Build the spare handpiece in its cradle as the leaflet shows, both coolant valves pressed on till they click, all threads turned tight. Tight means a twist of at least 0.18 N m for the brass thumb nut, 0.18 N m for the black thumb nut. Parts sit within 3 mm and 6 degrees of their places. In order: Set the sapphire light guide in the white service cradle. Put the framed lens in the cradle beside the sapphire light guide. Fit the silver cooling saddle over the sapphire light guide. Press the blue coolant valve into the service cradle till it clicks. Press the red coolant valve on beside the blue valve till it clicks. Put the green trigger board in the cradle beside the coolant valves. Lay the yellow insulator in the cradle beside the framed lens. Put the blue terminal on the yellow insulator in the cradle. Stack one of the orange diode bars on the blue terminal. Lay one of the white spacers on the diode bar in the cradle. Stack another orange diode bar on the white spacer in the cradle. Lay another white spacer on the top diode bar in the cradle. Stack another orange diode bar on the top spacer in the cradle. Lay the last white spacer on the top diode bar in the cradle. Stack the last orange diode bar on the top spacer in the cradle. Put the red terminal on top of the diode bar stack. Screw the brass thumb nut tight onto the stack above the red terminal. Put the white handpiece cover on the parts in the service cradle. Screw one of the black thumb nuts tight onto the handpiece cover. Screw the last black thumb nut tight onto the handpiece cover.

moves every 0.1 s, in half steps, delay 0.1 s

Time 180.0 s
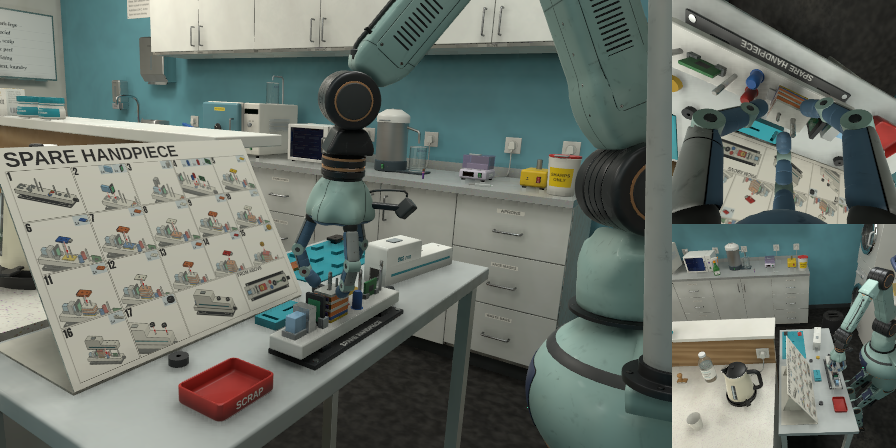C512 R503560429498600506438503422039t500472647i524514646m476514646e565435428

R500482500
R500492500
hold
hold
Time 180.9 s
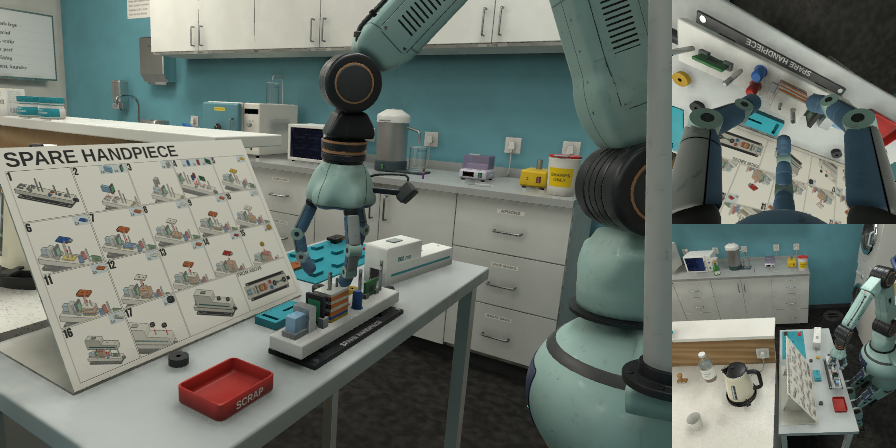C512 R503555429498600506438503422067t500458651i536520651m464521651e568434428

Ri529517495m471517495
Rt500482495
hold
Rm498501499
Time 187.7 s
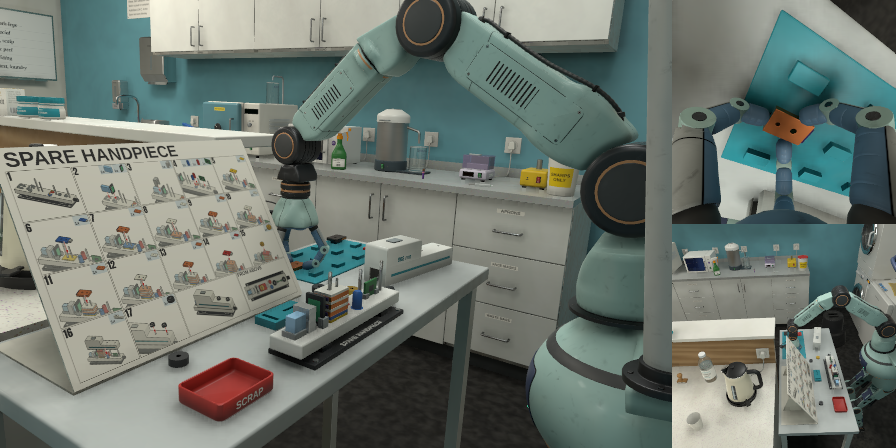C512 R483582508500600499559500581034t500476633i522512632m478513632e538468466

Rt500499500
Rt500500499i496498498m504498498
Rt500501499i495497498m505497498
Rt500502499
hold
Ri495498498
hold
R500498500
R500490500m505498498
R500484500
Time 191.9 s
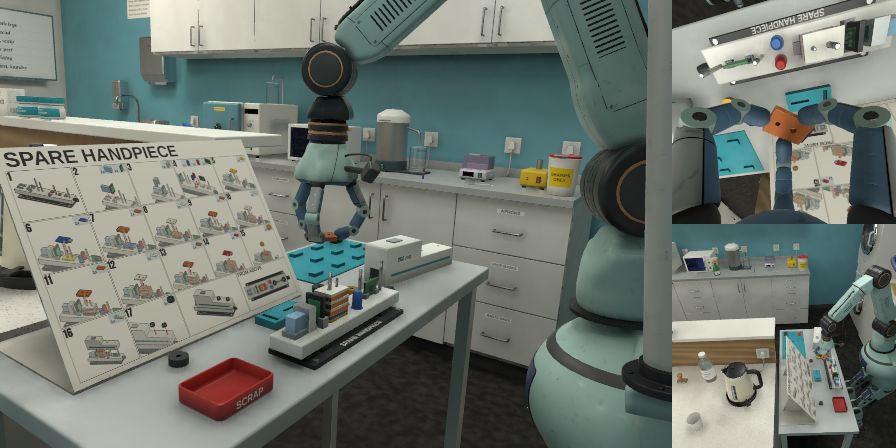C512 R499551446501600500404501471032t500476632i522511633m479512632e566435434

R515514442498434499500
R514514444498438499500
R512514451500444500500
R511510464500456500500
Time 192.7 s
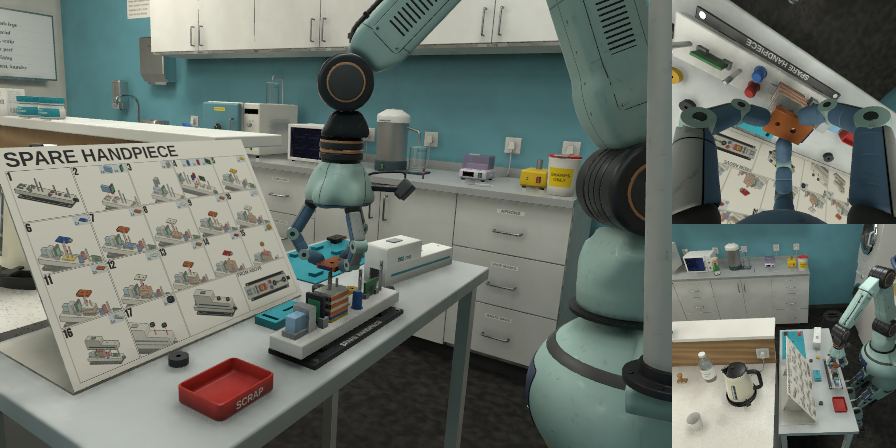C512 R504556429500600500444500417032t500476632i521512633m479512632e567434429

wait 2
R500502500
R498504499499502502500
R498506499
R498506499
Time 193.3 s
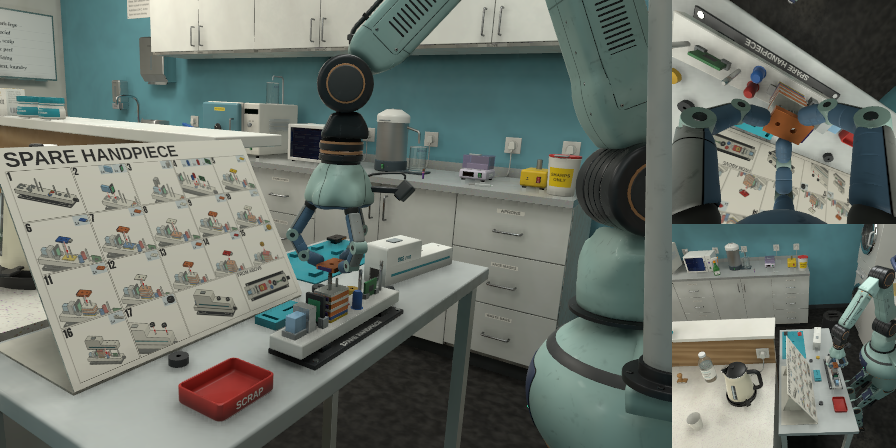C512 R504556429500600500443500418032t500476632i521512633m479512632e567434429

R500504500
R500504500
R500504500
R500504500
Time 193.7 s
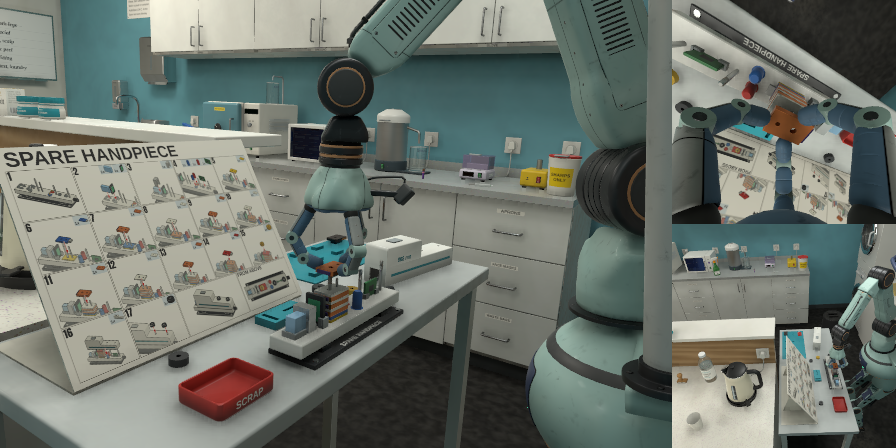C512 R503557429500600500443500418032t500476632i521512633m479512632e566435429

R500506500
R500508500
R500510500
R500510500
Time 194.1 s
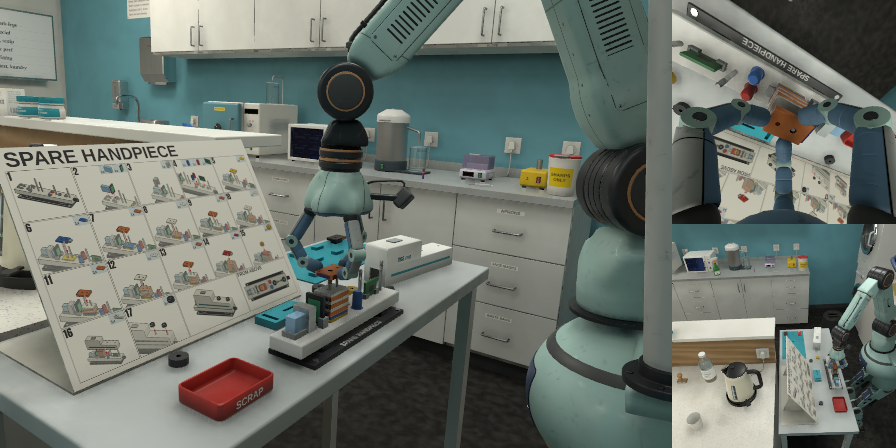C512 R503559429500600500443499418032t500476632i521512633m479512632e565435429

R500510500
R500508500
R500506500
R500506500
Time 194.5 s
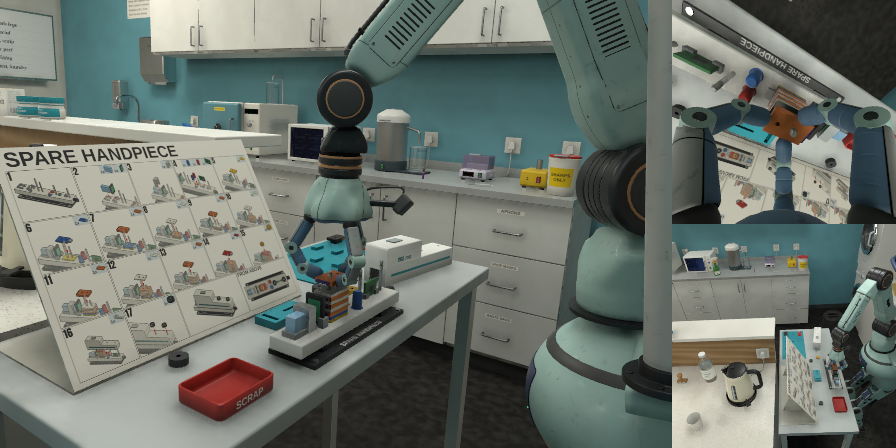C512 R503561429500600500443500418032t500476632i521512633m479512632e564436429

R500506500i493498496
R500508500
R500510500
R500510500
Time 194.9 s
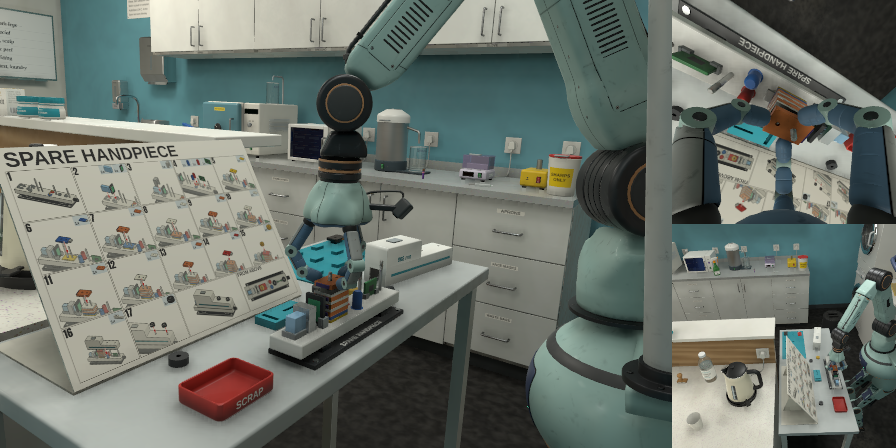C512 R503562429500600500443500418032t500476632i521512632m479512632e563436429

R500506500
R500502500t500501500
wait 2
Ri497499499m503499499
Rt500500499i499500500m501500500
Rt500498500i502501500m498501500
Rt500495500i504502500m496502500
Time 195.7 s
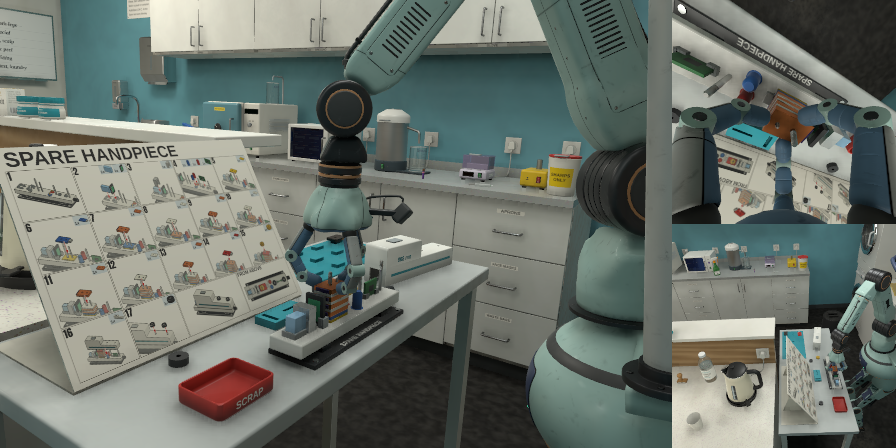C512 R503564429500600500443500418033t500476632i521512632m478512633e562437429

Ri504502500m496502500
hold
Ri501501500m499501500
Rt500499500
Ri500501500
hold
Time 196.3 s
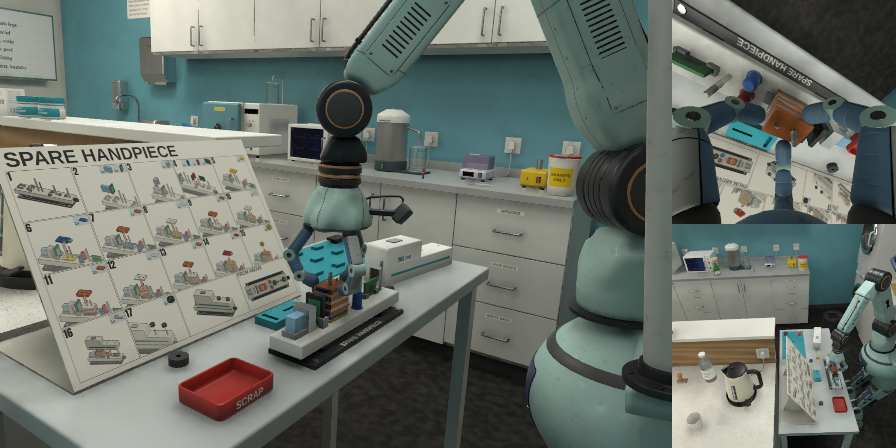C512 R503564429500600500443500418042t500471633i525514632m474514633e562437429

hold
R500492500
R500482500
R500466500
R502458501
R500462500
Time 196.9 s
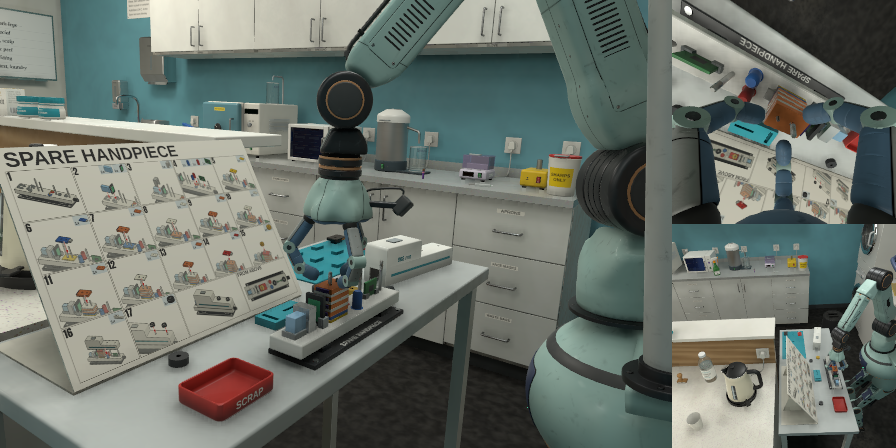C512 R503561429500600500443500418042t500471633i525514632m474514633e564435429

R500474500
R500488500
hold
hold
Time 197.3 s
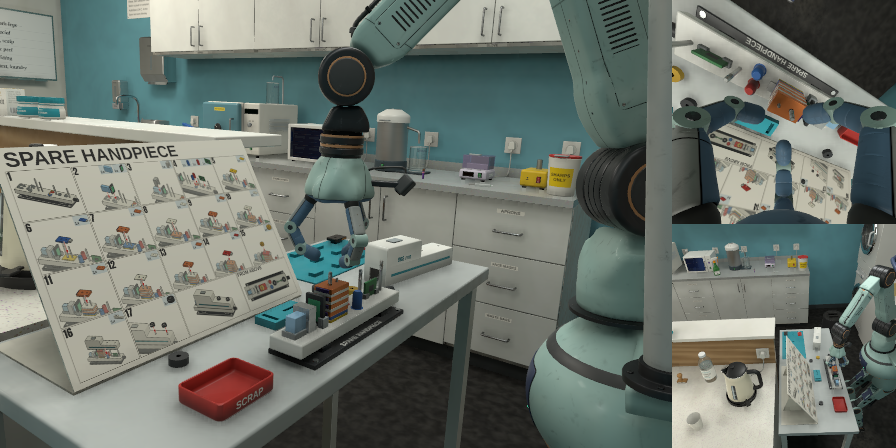C512 R503554429500600500443499418042t500471633i525515632m474514633e569434429

Rt500498502i502501502m498502502
Rt500487510i512507510m489507510
Rt500472515i528516516m472517516
Rt500459513i538522513m463522513
Rt500461505i534520505m466520505
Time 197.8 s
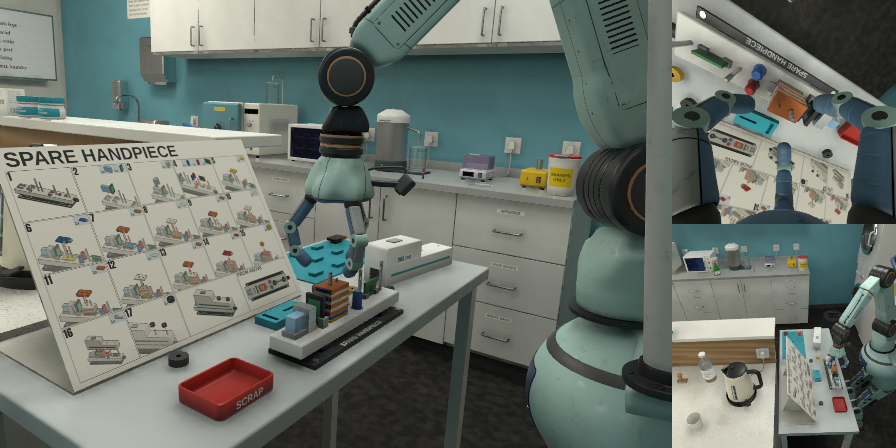C512 R503554429500600500443500418081t500452645i542524646m458525646e569434429

Rt500474499i522513498m478512498
Rt500487498i510506498
hold
hold
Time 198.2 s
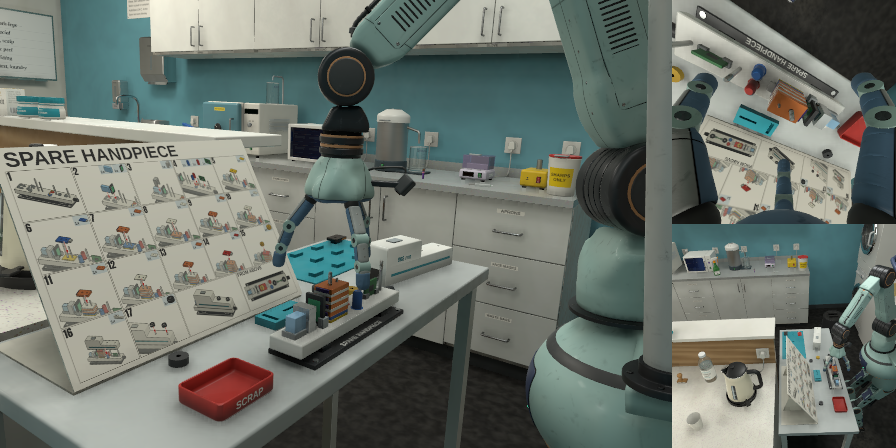C512 R503554429500600500443500418142t500419647i571541647m430540647e569434429

R503500511500502500500t500512500i489494500m511494500
R505500526t500513500
R511500549500504500500m510494500
R515500569500504500500t500507499i492495499m509495499
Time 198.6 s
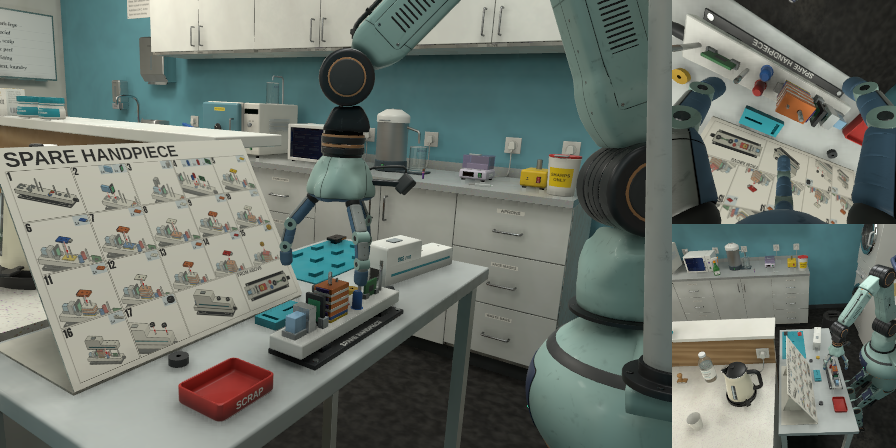C512 R504554431500600500442499418129t500428647i563536648m438536647e569434430

R517500584500506500500t500505500i491495500m510494500
R521500594500506500500t500505500i491494500m510494500
R521500598500506500500t500506500i490494500m511494500
R521500598502508501500t500507500i491494500m511494500
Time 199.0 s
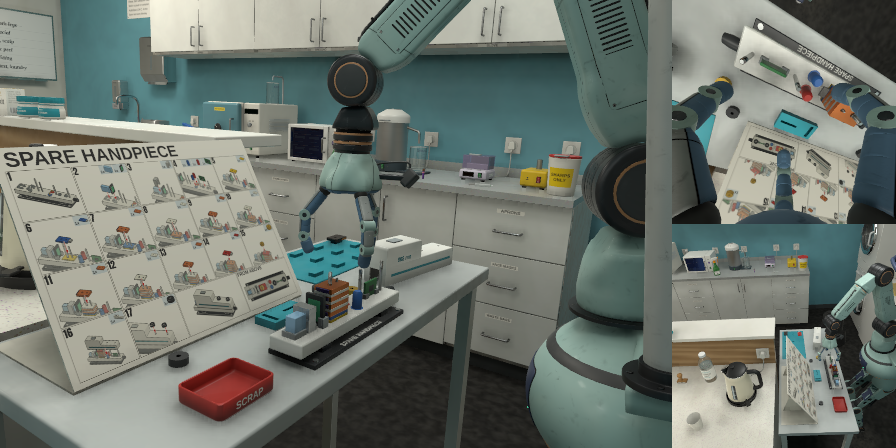C512 R508554451499600498439498421106t500436647i552530647m450529647e571433434

R522500602502508499500t500508500i490494500m511494500
R522500602502506499500t500508500i490494500m511494500
R523500600502506499500t500508500i490494500m510494500
R523502598502508499500t500509500i490494500m510494500
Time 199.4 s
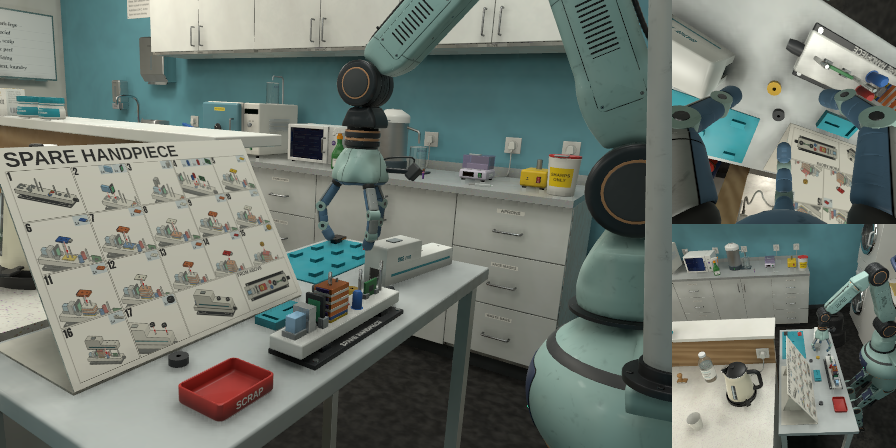C512 R513554473499600499435499424081t500445647i541523647m462522647e570435439

R523500600502508499500t500509500i489494500m510494500
R523500600502508501500t500511500i490495500m504497500
R521500600502506501500t500512500i495497500m504498500
R521502600502506499500t500512500i496498500m502499500
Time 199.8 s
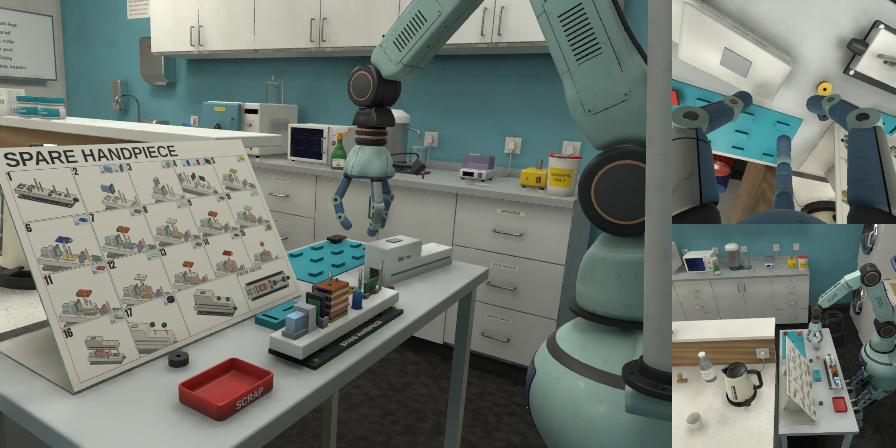C512 R518554492499600499431499428060t500455647i531517647m471517647e569437447

R523502600501508498500t500502499i497498499m503498499
R523500600500508500500t500504499i492495498m508496498
R523500598502506501500i498499499m502499499
R521502598502506499500t500507499i495497499m504498499
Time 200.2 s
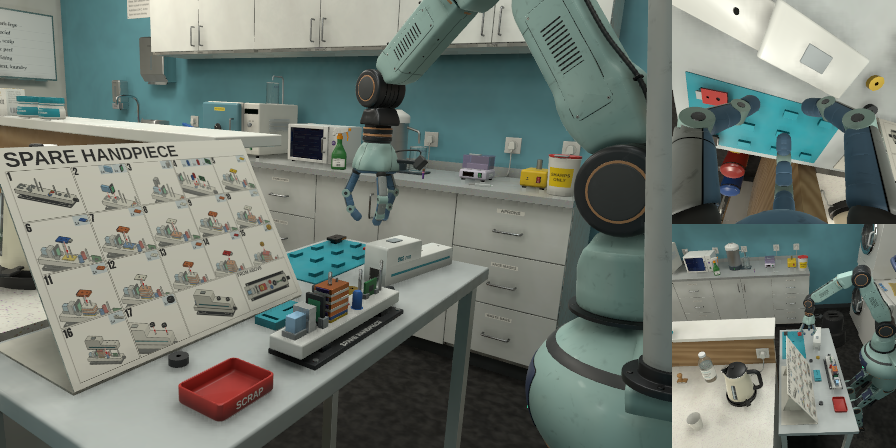C512 R523554517499600499427498432045t500464646i524514646m476514646e566442458

R521508598502508499500t500503500i504502501m496502501
R521516594502508501500t500501500i499500500m500500501
R519532585502506501500t500500501i504502501m497502501
R515550571502504499500
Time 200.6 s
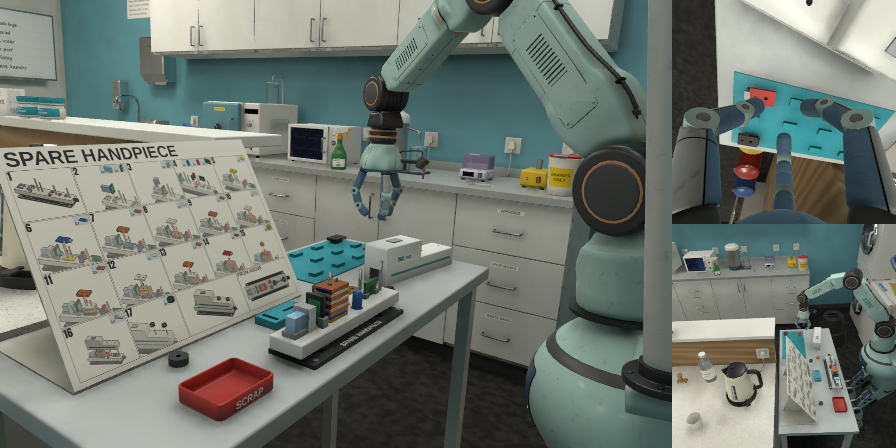C512 R528557537499600499423499436043t500468646i524514646m475514646e565450470

R509564548502504499500
R505568526t500501500
R503554511
R501534502
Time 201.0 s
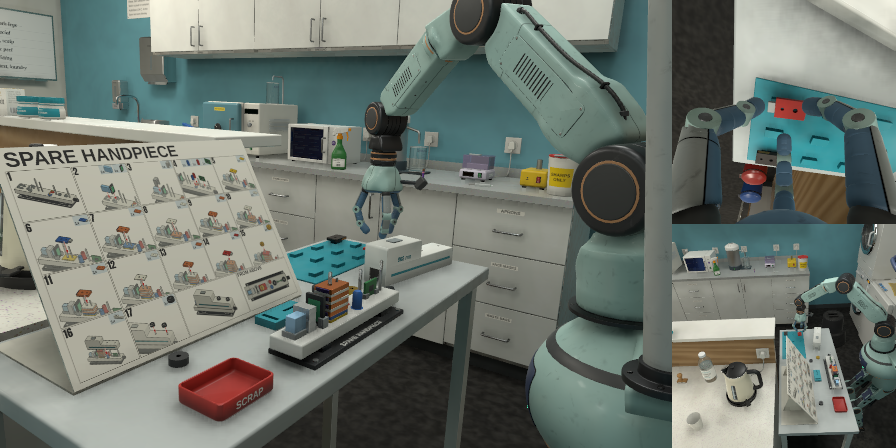C512 R530570547500600499422500438045t500469647i527515647m474515646e562460481

R501518498
hold
hold
hold
R496506499
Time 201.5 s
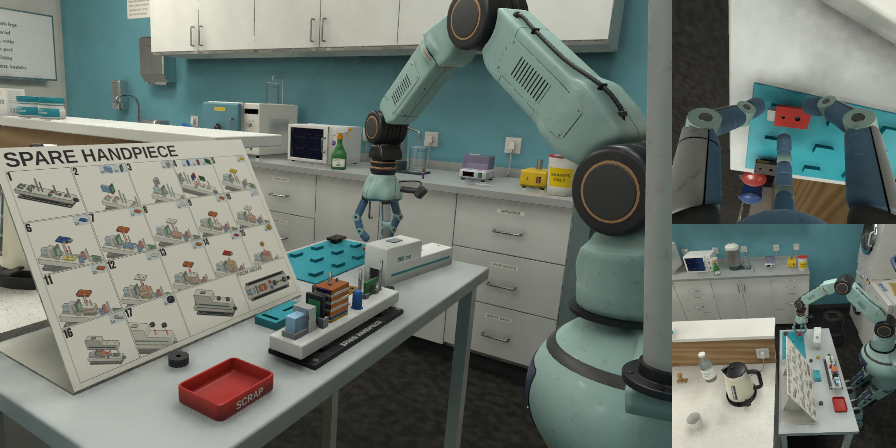C512 R530573547500600500422500438045t500469647i527515647m474515646e562462482

R492512498
R492518498498500501500
R496520501
R499516502500500500500
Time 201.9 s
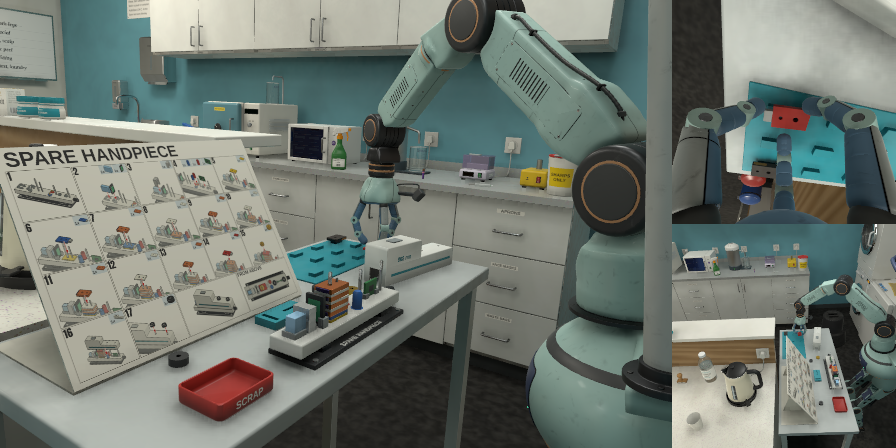C512 R529575546500600500422500438045t500469647i527515647m474515646e561463483

R500508500
hold
hold
Rt500506500i495497500m505497500
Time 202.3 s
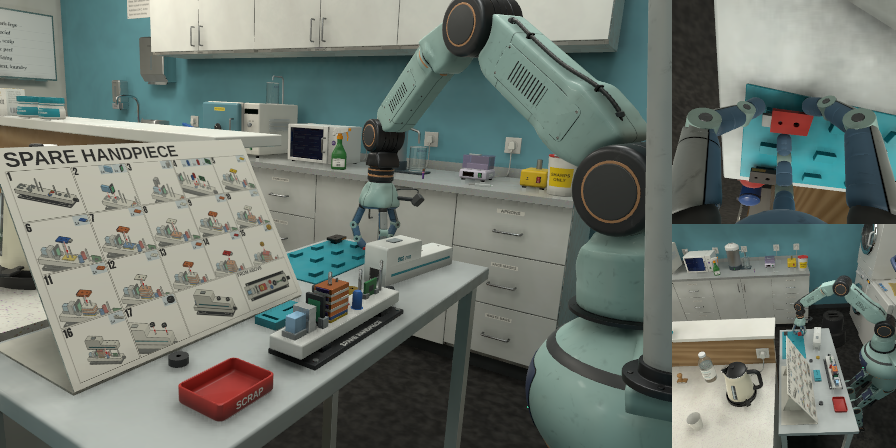C512 R529578546500600499422499438045t500469647i527515647m474515646e560464484

Rt500502500i498499500m502499500
Rt500505499i493496498m506496498
Rt500501500i495498500m504498500
Rt500500501i498500500m499500500
Rt500503499i497499499m503498499
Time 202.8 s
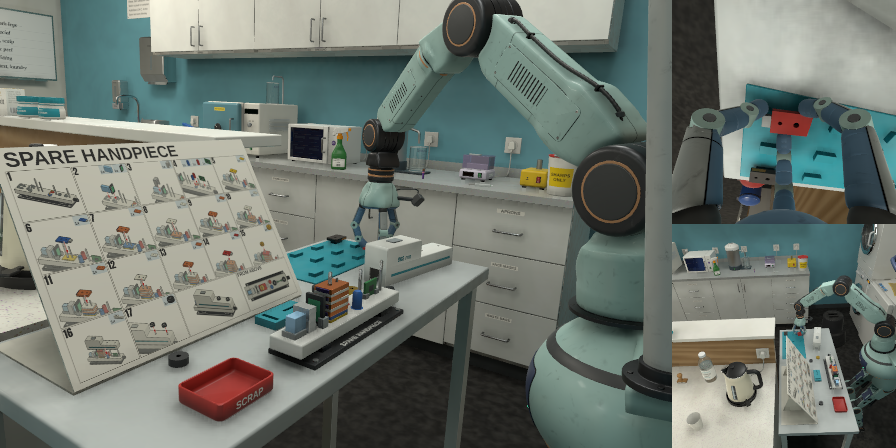C512 R529578546500600499422499438037t500473646i523512646m477513646e560464484

Rt500506498i494498497m507496497
hold
Ri494498498m509496497
hold
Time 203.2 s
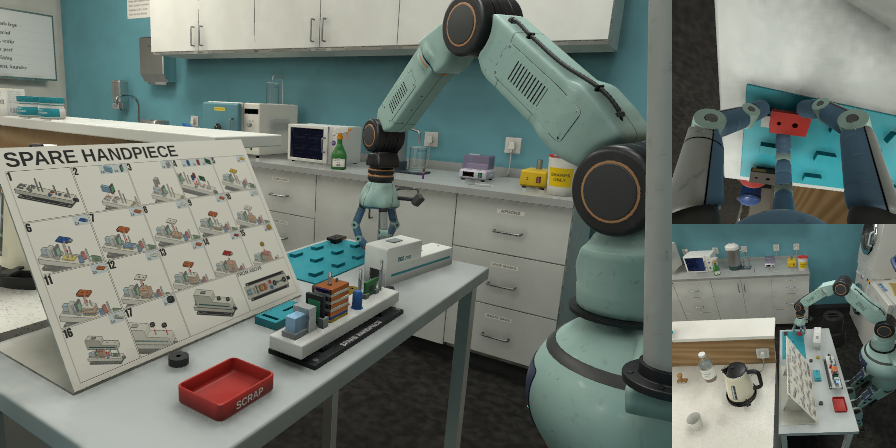C512 R529578546500600499422499438035t500474646i521512646m476513646e560464484

hold
R499488498m508497498
R499472496i494500499
R496448484i494498498m507497498
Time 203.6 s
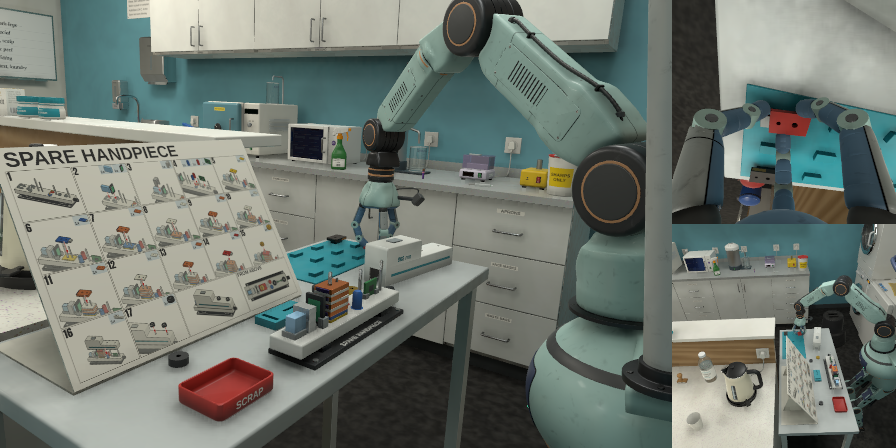C512 R529578546500600499422499438034t500475646i521511646m477512646e561464483

R495432467t500503499
R488432440
R483446416500502500500
R481464401i494499498
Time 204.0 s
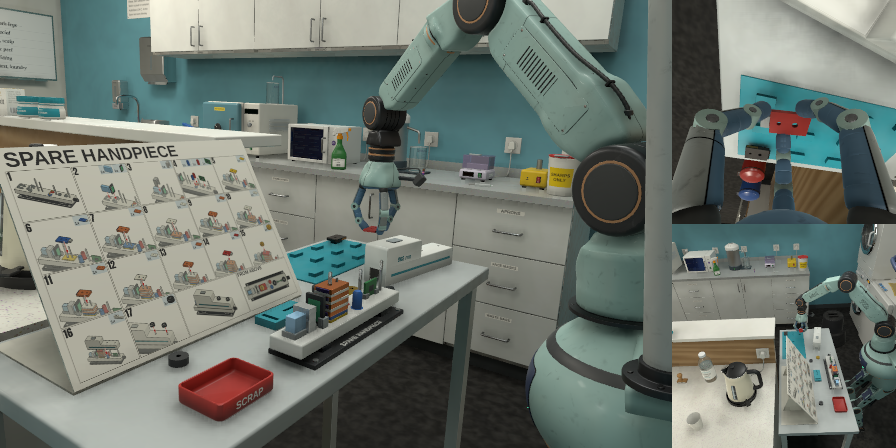C512 R527564539500600500422499438033t500476646i521510646m477513646e563454475

R479478394500502500500m508496497
R477486393
R477486393498502499500
R479484394500502500500
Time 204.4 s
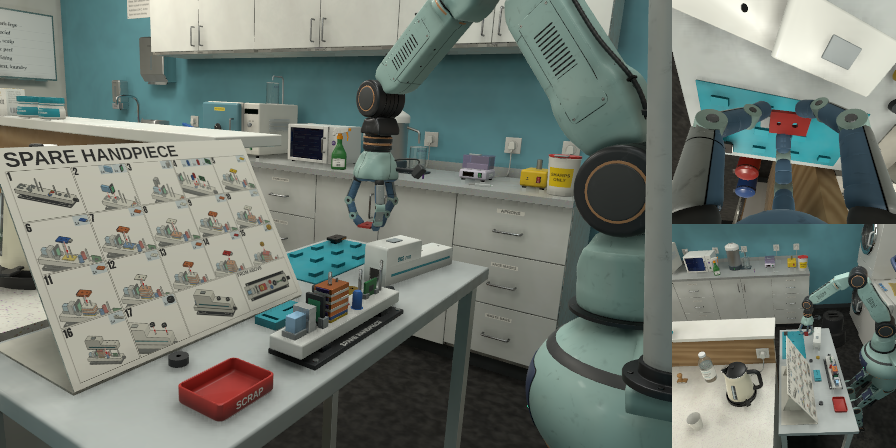C512 R523559519500600501421500439033t500476646i521510645m477513646e565444460

R479486394499502502500
R479486394498502501500
R480486392498502499500
R478486391500502500500
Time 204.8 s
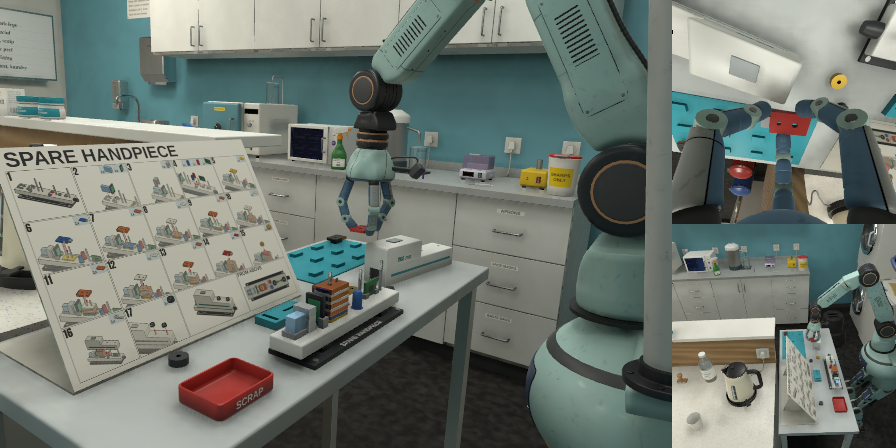C512 R519556496499600501420500440033t500476646i521510645m477512646e568437447

R476486391
R477484393498502501500
R479484394498504501500
R479486394
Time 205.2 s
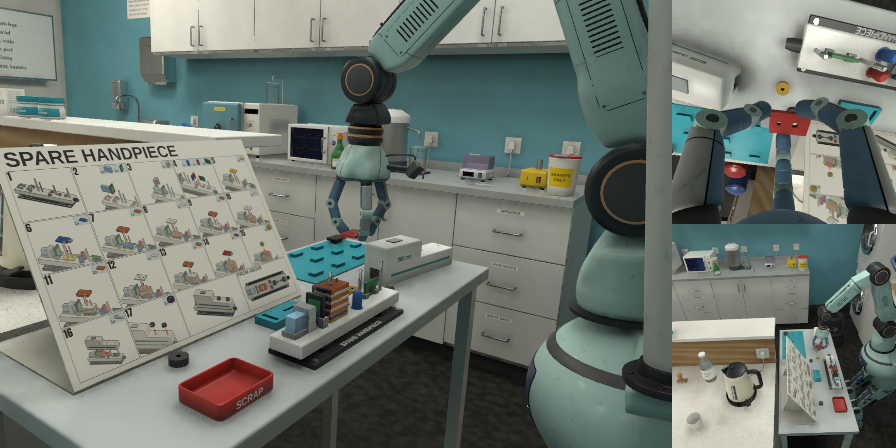C512 R513552470499600502419500441033t500476646i521510645m477512646e573433438

R478486391498502499500i494500498
R477486393498502499500
R476490395499502502500
R479500402
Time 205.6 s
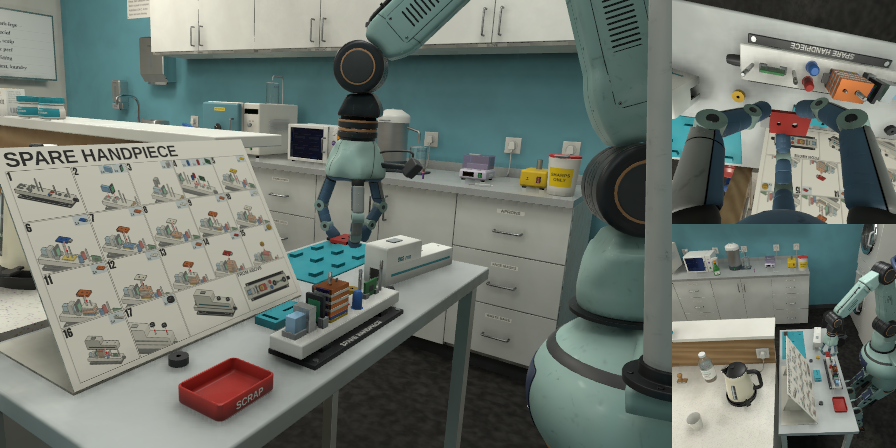C512 R509549447499600502418501443033t500476646i521510645m477512646e575432432

R483510416498502499500
R487520446
R492524477
R497516495
